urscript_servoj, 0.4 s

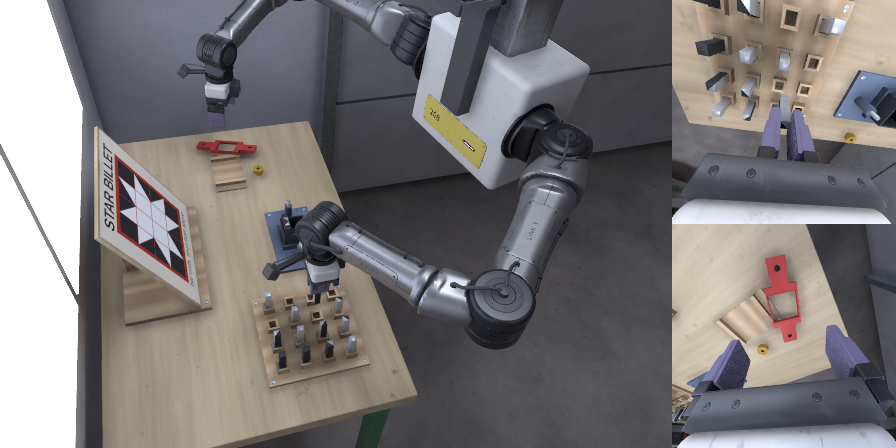R joints 112 72 -125 104 93 -75 67, 465 -452 139, 0 0 -100, -60 -80 0, 94. L joints 82 36 -89 103 83 -88 53, 512 141 128, 0 0 -100, -25 -97 0, 12. Torso joints 341. Camera 862 683 1034, -38 -55 -75, -86 51 7
servoj([1.9563, 1.2565, -2.1805, 1.8233, 1.6241, -1.3079, 1.1681]) # right
rq_move(0) # right
servoj([1.4355, 0.6288, -1.5521, 1.8048, 1.4515, -1.5360, 0.9229]) # left
rq_move(222) # left
set_torso([0.341])

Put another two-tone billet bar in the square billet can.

servoj([1.9562, 1.2559, -2.1804, 1.8237, 1.6243, -1.3076, 1.1690]) # right
servoj([1.4837, 0.4248, -1.5440, 1.7963, 1.4944, -1.5798, 1.1147]) # left
rq_move(230) # left
